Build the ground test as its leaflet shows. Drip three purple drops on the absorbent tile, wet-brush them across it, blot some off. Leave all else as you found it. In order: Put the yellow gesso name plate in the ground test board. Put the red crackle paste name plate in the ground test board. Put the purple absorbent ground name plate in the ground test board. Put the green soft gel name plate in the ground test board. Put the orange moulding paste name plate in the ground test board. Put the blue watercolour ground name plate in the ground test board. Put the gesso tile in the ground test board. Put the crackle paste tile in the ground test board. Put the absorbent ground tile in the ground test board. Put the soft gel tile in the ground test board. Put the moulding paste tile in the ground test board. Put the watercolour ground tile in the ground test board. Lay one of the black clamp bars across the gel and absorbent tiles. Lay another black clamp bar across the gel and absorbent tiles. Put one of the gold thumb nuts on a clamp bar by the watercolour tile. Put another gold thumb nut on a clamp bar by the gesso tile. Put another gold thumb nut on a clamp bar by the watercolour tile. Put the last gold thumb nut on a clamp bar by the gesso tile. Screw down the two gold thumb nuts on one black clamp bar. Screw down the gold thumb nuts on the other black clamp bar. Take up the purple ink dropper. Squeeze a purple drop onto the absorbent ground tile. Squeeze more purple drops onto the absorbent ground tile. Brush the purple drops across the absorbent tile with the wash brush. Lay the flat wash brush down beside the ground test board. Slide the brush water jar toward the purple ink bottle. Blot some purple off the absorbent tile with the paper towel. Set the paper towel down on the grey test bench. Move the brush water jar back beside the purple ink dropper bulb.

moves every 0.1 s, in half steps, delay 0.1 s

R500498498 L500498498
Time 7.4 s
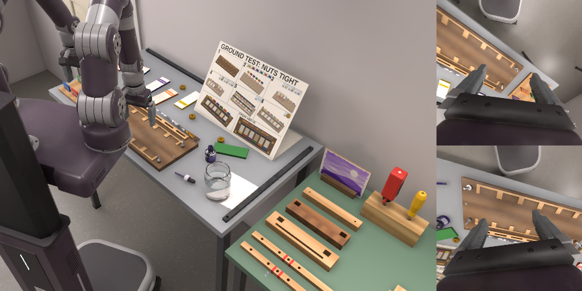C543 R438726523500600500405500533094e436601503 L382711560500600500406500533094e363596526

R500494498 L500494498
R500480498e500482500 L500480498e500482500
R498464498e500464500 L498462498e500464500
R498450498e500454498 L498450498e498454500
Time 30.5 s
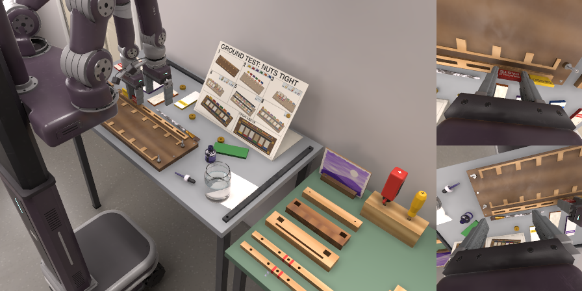C543 R456707534500600500429500570094e445583517 L425745581501600500428500570047e414619575

hold
L498484500
L498462502
L481452516
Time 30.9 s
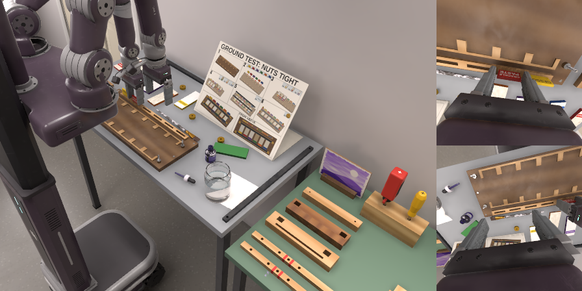C543 R456708534500600500429500570094e445583517 L424743581500600499429500570056e413615575

L459454539
L435470561
L415486577500500500503
L406496584
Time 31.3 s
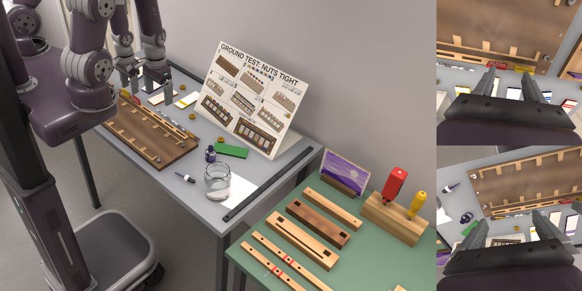C543 R456707534500600500429500570094e445583517 L417735588500600499429501570056e406609580

L404500586
L404500584
L406500584
L415502577
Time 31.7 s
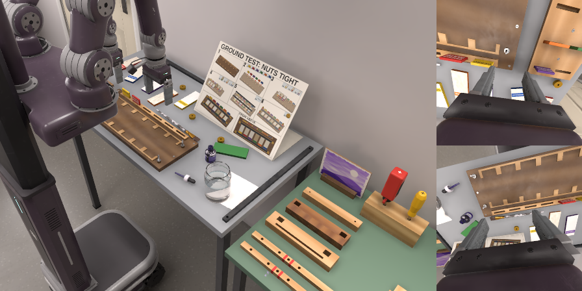C543 R456707534500600500429500570094e445583517 L397735607501600499429501570059e389609595

L426506564
L450516544
L474526518
L494522505
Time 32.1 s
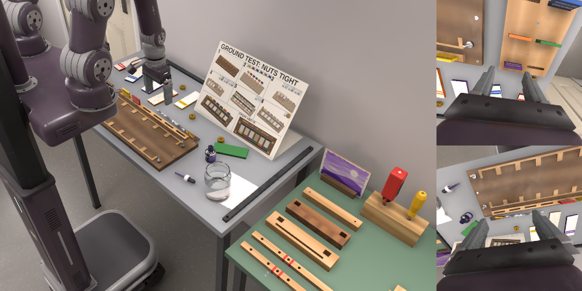C543 R456707534500600500429500570094e445583517 L383737620501600499429501570059e376612604

hold
hold
hold
hold
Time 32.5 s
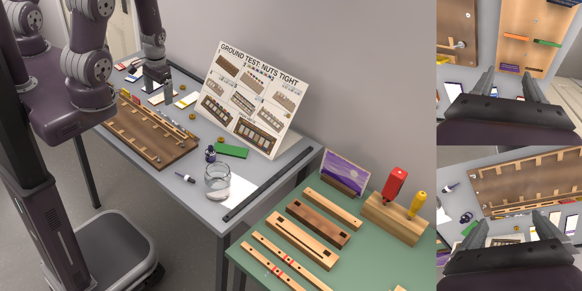C543 R456707534500600500429500570094e445583517 L382740621500600499429500570059e376615606

hold
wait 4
L500498496
hold
hold
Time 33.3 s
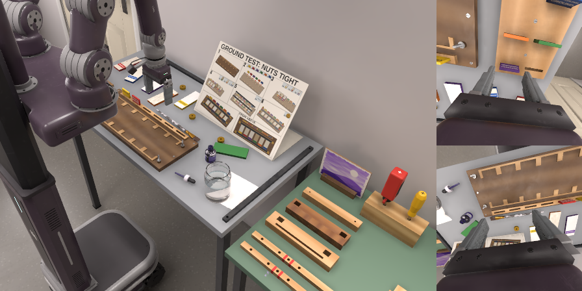C543 R456707534500600500429500570094e445583517 L382740621500600499429500570059e376615605

R510500477500504500500 L498518498
R524502452500508500500 L498536498502502500500
R538504427500514500500 L498538496
R550506406500518500500 L500530496
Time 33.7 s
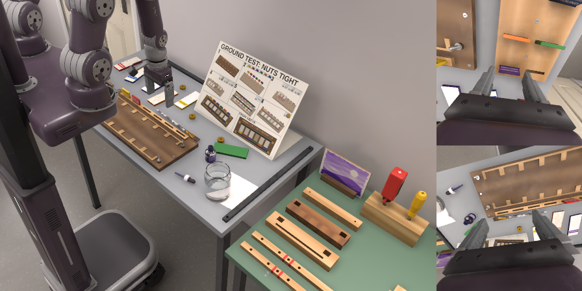C543 R459708528500600500431500573094e450583513 L382745621500600500430500571059e377620607

R557506393500520498500 L500516498
R560508387500522498500 L500502498502500500460
R558508385500522500500 L500496498502500500460
R562504387500522500500 L500494498500500500460
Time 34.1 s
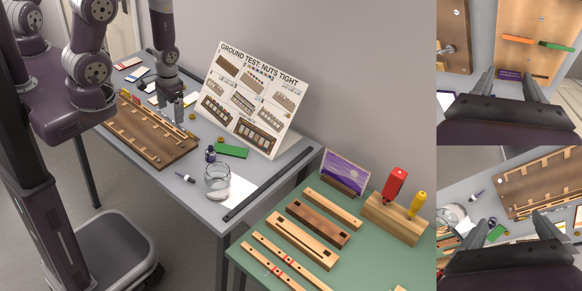C543 R470710508501600500442500581094e460583502 L382748621500600500430500571054e377622607

R564502389500522500500 L500478500500500500490
R564500389500522500500 L502458498500500500490
R561498395500520500500 L519446486500500500490
R556496406500518500500 L541446469
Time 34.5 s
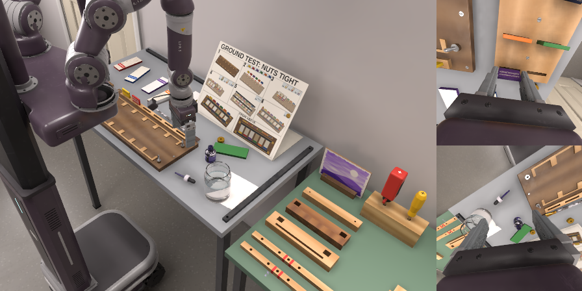C543 R483712482500600500457500590094e476586479 L382742621500600501429499571047e378615605

R546496430500514500500 L570466454
R532496453500508498500 L591490442
R514498475500504498500 L602500437
L602498435
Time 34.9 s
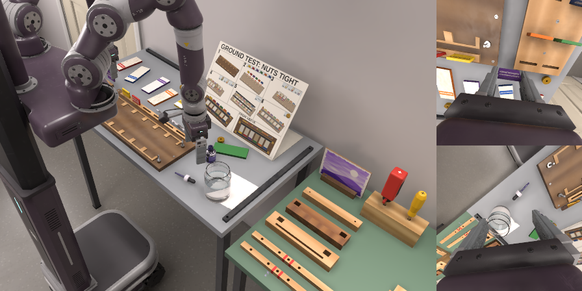C543 R491712469500600501464500593094e476586470 L396736612499600501429499571047e388611598

L600490434
L598484432
L591482424
L580486411
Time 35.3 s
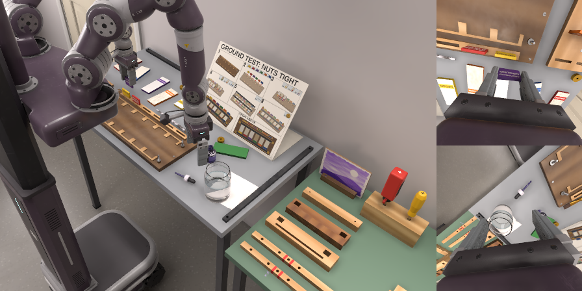C543 R491712468500600500465500594094e476586470 L418734598499600501429499571047e403610585

L567494401
R498498500 L555502396
R498498500 L540514407
L526524428498498498500
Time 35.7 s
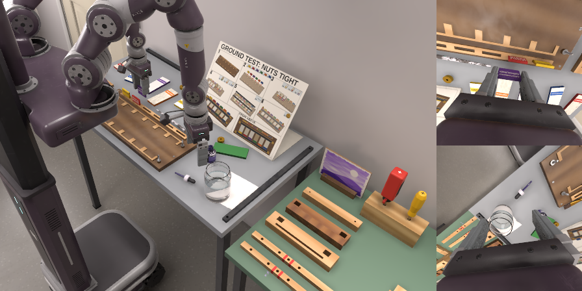C543 R491712468500600500465500594094e476586470 L433733578499600501430499571047e413610569

L512530459
L503530484
L498520498
hold
